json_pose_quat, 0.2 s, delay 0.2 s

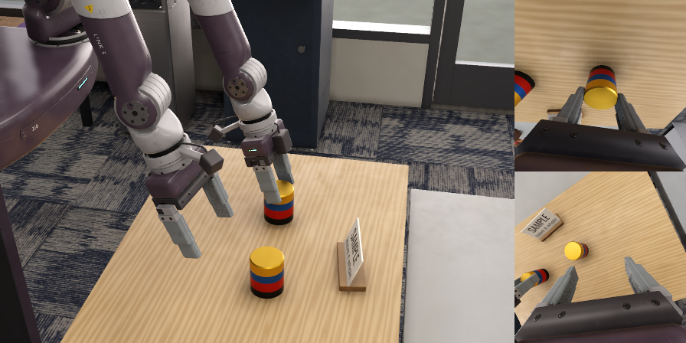R 451 -162 174, 34 2 -94, -25 -96 -12, 85. L 503 117 71, 29 -5 -96, 16 99 0, 57. Base. Camera 729 -942 807, -21 81 -54, 97 24 -2
{"right": {"position": [0.451, -0.162, 0.174], "rotation": [0.036, -0.975, 0.134, -0.172], "gripper": 0.085}, "left": {"position": [0.503, 0.117, 0.071], "rotation": [0.148, 0.082, 0.985, -0.013], "gripper": 0.057}, "base": [0.000, 0.000, 0.000]}

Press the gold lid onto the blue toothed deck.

{"right": {"position": [0.449, -0.162, 0.175]}, "left": {"position": [0.502, 0.117, 0.077], "rotation": [0.149, 0.082, 0.985, -0.013], "gripper": 0.047}}
